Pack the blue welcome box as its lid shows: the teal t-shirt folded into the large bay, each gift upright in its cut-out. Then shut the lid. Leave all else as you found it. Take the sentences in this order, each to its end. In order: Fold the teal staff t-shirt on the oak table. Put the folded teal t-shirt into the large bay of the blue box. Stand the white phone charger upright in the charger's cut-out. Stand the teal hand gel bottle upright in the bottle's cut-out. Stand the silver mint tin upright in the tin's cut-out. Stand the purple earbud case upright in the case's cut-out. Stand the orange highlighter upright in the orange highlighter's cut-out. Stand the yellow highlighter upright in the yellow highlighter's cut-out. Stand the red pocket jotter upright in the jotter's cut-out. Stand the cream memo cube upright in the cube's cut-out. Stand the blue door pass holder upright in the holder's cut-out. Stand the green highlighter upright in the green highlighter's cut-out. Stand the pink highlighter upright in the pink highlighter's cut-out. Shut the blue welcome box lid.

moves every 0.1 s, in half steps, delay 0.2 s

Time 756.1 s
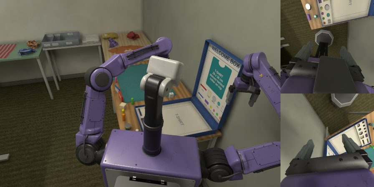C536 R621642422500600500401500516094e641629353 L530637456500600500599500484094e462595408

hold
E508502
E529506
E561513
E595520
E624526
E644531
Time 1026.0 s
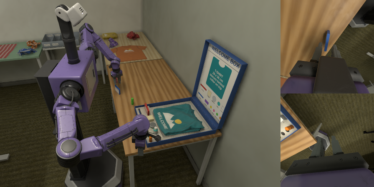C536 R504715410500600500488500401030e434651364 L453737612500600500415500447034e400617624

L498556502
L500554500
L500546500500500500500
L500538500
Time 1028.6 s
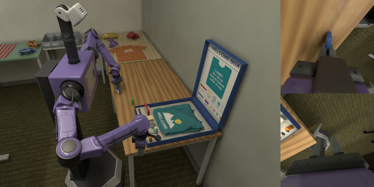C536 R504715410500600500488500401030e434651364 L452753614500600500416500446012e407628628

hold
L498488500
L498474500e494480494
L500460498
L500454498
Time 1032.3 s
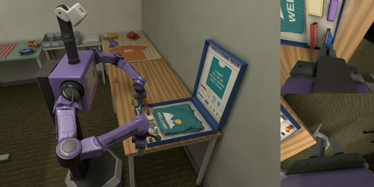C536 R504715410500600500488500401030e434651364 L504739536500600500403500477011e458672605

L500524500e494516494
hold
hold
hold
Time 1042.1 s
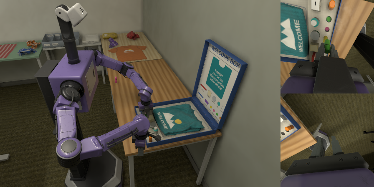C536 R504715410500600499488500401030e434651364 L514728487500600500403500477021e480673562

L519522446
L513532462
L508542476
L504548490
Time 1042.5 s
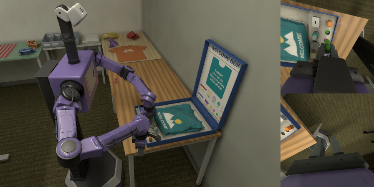C536 R504715410500600500488500401030e434651364 L518730475500600500403500477021e480673549

L502550496
L500546500
L500538500
L500522500
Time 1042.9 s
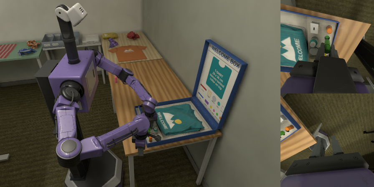C536 R504715410500600500488500401030e434651364 L519739473500600500403500477021e478676546

hold
hold
L500500500
hold
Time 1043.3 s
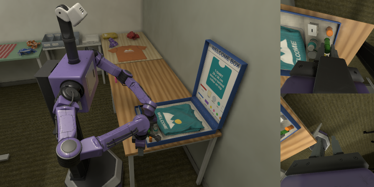C536 R504715410500600500488500401030e434651364 L519743473500600500403500477021e477677545

hold
L500504502
L502508502
L502512502
L500516500
L500520500
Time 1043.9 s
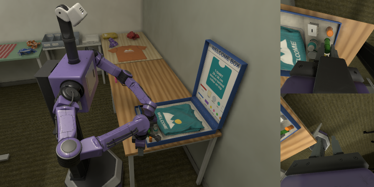C536 R504715410500600500488500401030e434651364 L519744473500600500403500478021e477678545

L500522500
L500520500
L500520500
L500516500
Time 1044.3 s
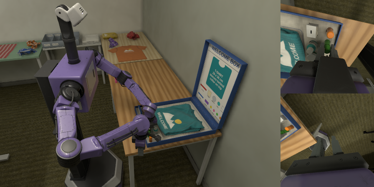C536 R504715410500600500488500401030e434651364 L519747473500600500403500477021e476679544

L500512500
hold
hold
hold
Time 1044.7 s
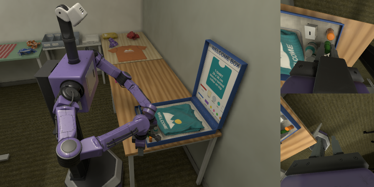C536 R504715410500600500488500401030e434651364 L519750473500600500403500477021e475680543

L498500500500500500508
hold
hold
hold
hold
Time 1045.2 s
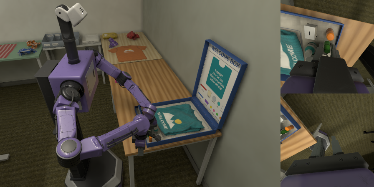C536 R504715410500600500488500401030e434651364 L519750473500600500403500477029e475680543

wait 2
L500486502
L500472502
L500460500
L500456500
L500454504
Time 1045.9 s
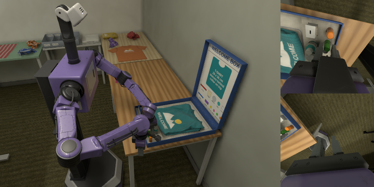C536 R504715410500600500488500401030e434651364 L519746473500600499403500477029e476678545

L498454510
L492458518
L486464530
L481474544
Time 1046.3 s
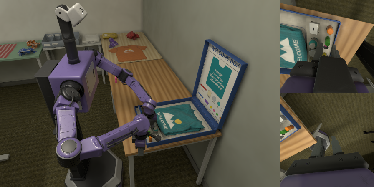C536 R504715410500600500488500401030e434651364 L518738474500600500403500477029e478676548

L477484558
L473494568
L469498574
L467500581e481512582
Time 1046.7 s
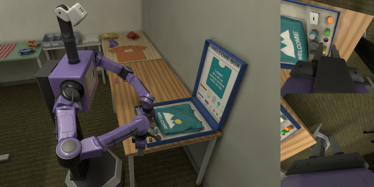C536 R504715410500600500488500401030e434651364 L515734482501600499403500477029e479675556

L465500585
L463500587
L463498589502500500503
L461500593
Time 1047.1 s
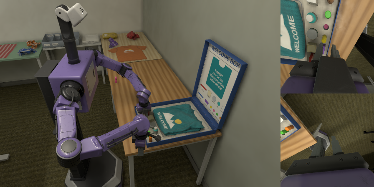C536 R504715410500600500488500401030e434651364 L509734498501600499403500477029e475677576

L461500597
L461500599500500502500
L461500599
L460500601
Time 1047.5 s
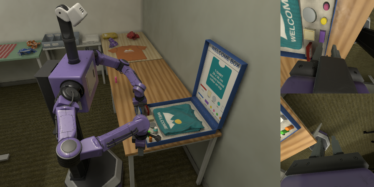C536 R504715410500600500488500401030e434651364 L502734515501600500403501477032e468676592

L458500605
L456498607
L458498607
L458498607
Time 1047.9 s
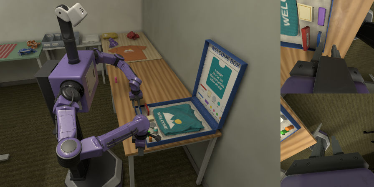C536 R504715410500600500488500401030e434651364 L495734531501600499403500477032e459673604

L456500607502500502503
L456498607
L456500609
L456498611500500500500
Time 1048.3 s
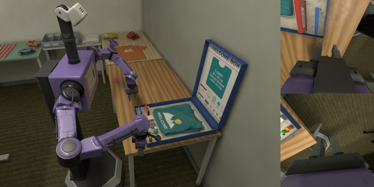C536 R504715410500600500488500401030e434651364 L487733552500600500403500478035e441661621

L454498613
L454498613
L456498611
L456498609e430408503
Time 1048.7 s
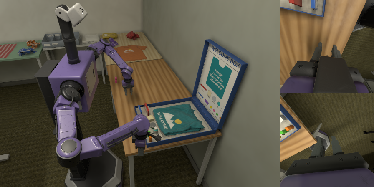C536 R504715410500600500488500401030e434651364 L479733572500600500403500478035e425645628

L456498609
L456498609
L458498607500500500503
L458498607
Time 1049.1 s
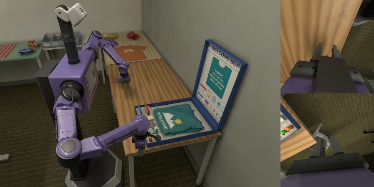C536 R504715410500600500488500401030e434651364 L471733592500600500403500478035e413629628

L458498607e458446483
L458498605e466454483
L458498601e472462484
L459498597e474472486
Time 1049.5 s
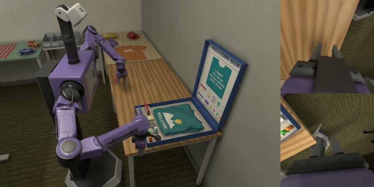C536 R504714410500600500488500401030e434651364 L464733608500600499402500478038e406621626

L461498597e478480488
L461500595
L463498593
L463498589
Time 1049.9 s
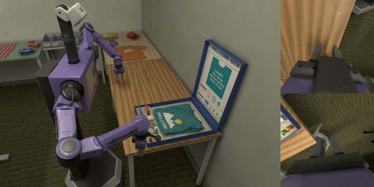C536 R504715410500600500488500401030e434651364 L456732628500600499402500478038e400615623

L465498587
L465500583e496504500
L467502579502500500503
L471506570
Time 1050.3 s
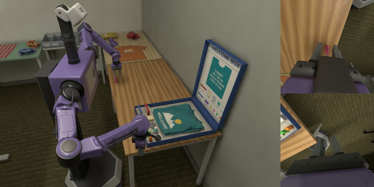C536 R504714410500600500488500401030e434651364 L450732644500600499402500478038e397615622

L477514558
L483528542
L488540530
L492550516
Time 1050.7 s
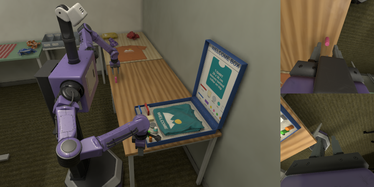C536 R504714410500600500488500401030e434651364 L445735655500600500403500478041e397618623

L496552508
L500552502
L500548500
L500544500
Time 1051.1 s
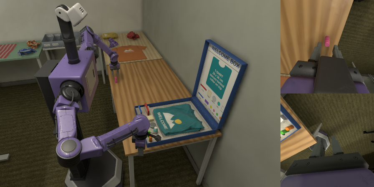C536 R504715410500600500488500401030e434651364 L444744657500600500403500478041e401624626

L500538500
L500524500
hold
hold
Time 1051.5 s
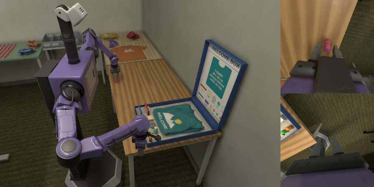C536 R504715410500600500488500401030e434651364 L444750657500600500403500478041e403628627

hold
L500500500
hold
L500500500500500500497
hold
L500500500500500500497
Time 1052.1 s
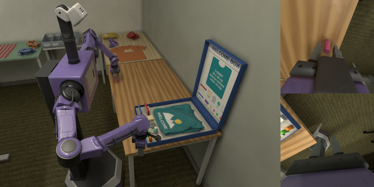C536 R504715410500600500488500401030e434651364 L444751657500600500403500478038e404629627

hold
L500500500500500500497
hold
L500500500500500500497
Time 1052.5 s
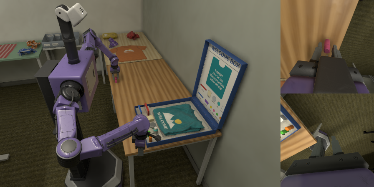C536 R504715410500600500488500401030e434651364 L444751657500600500403500478032e404629627

hold
L500500498500500500497
hold
L500500500500500500497
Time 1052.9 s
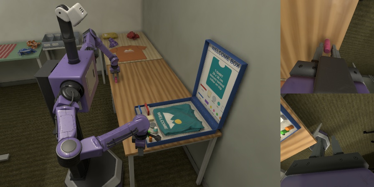C536 R504715410500600500488500401030e434651364 L444751657500600500403500478026e404629627

hold
L500500500500500500497
hold
L500498500500500500497
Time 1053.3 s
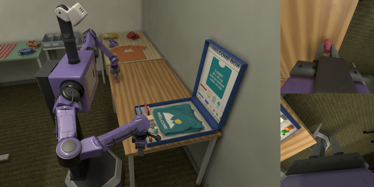C536 R504715410500600500488500401030e434651364 L444751657500600500403500478021e404629627

hold
L500500500500500500497
L500500500e506494500
hold
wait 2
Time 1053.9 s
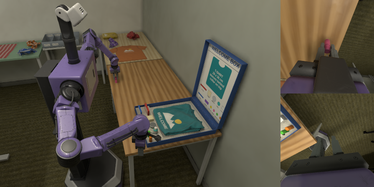C536 R504714410500600500488500401030e434650364 L444751657500600500402500478021e405628627

hold
L500486500
L500474500
L500460500
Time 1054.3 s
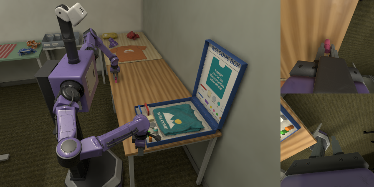C536 R504715410500600500488500401030e434650364 L444751657500600500402500478021e405628627

L500456500
L500450500
L500446500
L500442498
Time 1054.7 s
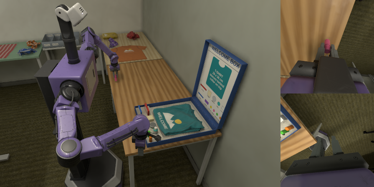C536 R504715410500600500488500401030e434650364 L444743657500600500403500478021e401623626

L502438496e480464484
L504440488e482466484
L508448478e486466484
L513460464e490472486
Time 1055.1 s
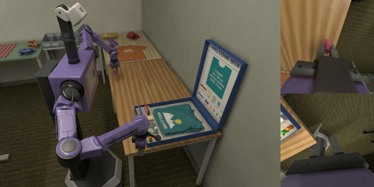C536 R504715410500600500488500401030e434650364 L444734657500600500402500478021e397619624

L521474450
L529486436
L531494424
L535500417
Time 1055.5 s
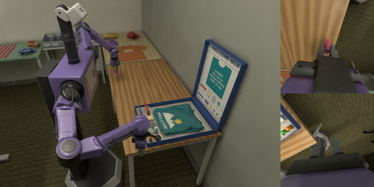C536 R504715410500600500488500401030e434651364 L448727648500600501402500478021e395613621

L537500413e516494502
L539500409e520496504
L539500405e522500506
L539500405e520508510
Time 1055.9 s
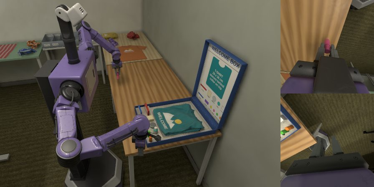C536 R504715410500600500488500401030e434651364 L454726633500600501402500478021e397611621

L539500405e524514512
L541500401e526522516
L542502397e532530518
L544500395e538538519
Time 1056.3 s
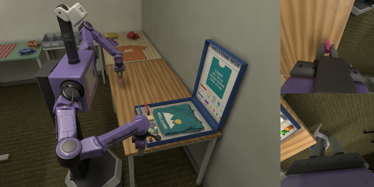C536 R504715410500600500488500401030e434651364 L461726616500600501402500478021e401613623

L542500397e540546521
L542500397e546556521
L542500395e550566521
L544500395e560578517
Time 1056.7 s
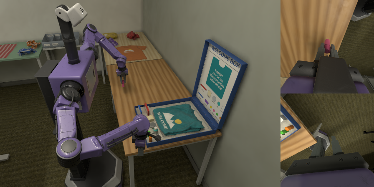C536 R504714410500600500488500401030e434650364 L469726598500600501402500478021e408621626

L544500393498500500500
L546500391
L546500389
L546500389
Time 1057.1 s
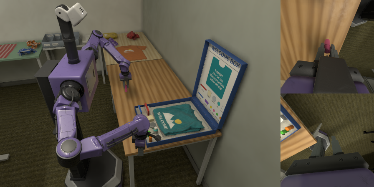C536 R504714410500600500488500401030e434650364 L477727579500600500403500478021e419637629

L544500391
L544500393
L544500395e587596447
L542500395
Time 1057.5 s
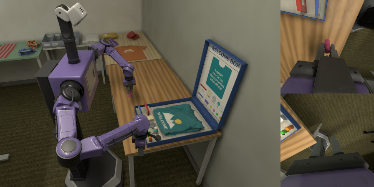C536 R504714410500600499488500401030e434650364 L485727559500600500403500478021e434656625

L542500395
L542498395
L542498395
L540500399
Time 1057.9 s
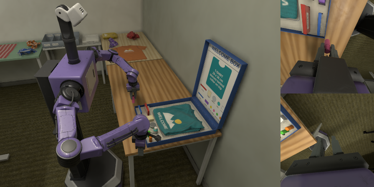C536 R504714410500600499488500401030e434651364 L493727541500600500403500478021e450670613

L539500403
L539500405
L539498405
L539500407
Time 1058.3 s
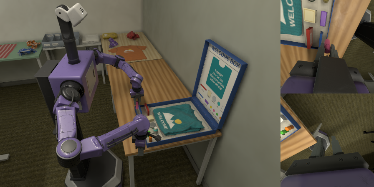C536 R504715410500600499488500401030e434651364 L499727525500600500403500478021e461674602

L537498409
L535500413e537510415
L535500417
L535500421
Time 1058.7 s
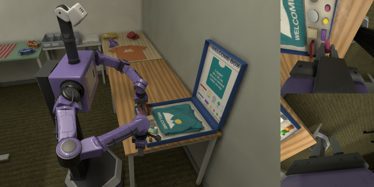C536 R504715410500600500488500401030e434651364 L507727507499600500403500478021e473676583

L533500423
L531502430
L525508436
L521518450
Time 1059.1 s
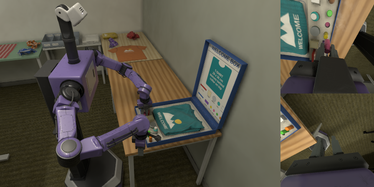C536 R504715410500600500488500401030e434650364 L513727493499600500403499478021e477676569

L515530462
L510540478
L506544486
L504546494
